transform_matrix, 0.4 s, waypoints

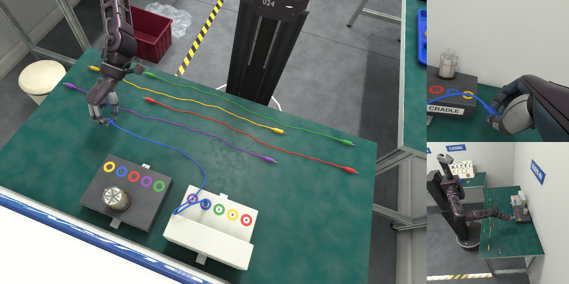R 560 -385 114, 41 20 -89, 82 -52 26, 7, tips 13 31 103, 20 51 105, 5 50 104, -9 36 47, -18 35 43. Base. Camera 848 -58 713, -44 -5 -90, -23 97 6
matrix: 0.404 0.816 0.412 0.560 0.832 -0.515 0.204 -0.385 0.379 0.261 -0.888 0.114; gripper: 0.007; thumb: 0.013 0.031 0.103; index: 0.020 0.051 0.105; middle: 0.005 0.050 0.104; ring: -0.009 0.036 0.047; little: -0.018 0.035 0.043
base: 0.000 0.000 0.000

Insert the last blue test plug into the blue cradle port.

matrix: 0.408 0.507 0.759 0.595 0.521 -0.812 0.262 -0.362 0.750 0.288 -0.595 0.156; gripper: 0.000; thumb: 0.014 0.049 0.095; index: 0.018 0.041 0.101; middle: 0.005 0.039 0.100; ring: -0.009 0.035 0.047; little: -0.018 0.034 0.043
